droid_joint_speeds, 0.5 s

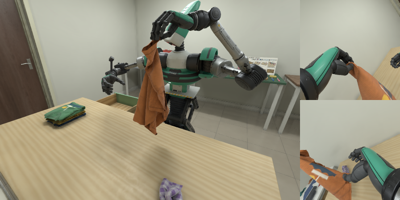R joints 43 69 -40 117 97 -13 62, 543 -127 1091, 15 98 -15, 99 -15 1, 59, tips 15 10 124, 21 84 125, 4 84 125, -13 84 121, -28 87 109. L joints 84 48 -36 110 73 -58 17, 545 99 1300, 52 -44 -73, -56 46 -68, 0, tips 16 -47 121, 22 -59 126, 4 -55 124, -12 -52 122, -28 -54 109. Torso joints 243. Base. Camera 1025 373 1286, -78 -49 -38, -53 85 -1

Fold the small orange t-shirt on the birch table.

[0.02, 0.00, -0.01, 0.00, -0.03, 0.00, 0.04, 0.38, 0.000, 0.000, 0.000, 0.000, 0.000, 0.000, 0.000, 0.000, 0.000, 0.000, 0.000, 0.000, 0.000, 0.000, 0.000, -0.01, 0.01, 0.01, 0.00, 0.01, 0.00, -0.01, 1.00, 0.000, 0.000, 0.000, 0.000, 0.000, 0.000, 0.000, 0.000, 0.000, 0.000, 0.000, 0.000, 0.000, 0.000, 0.000, 0.000, 0.000, 0.000, 0.000]
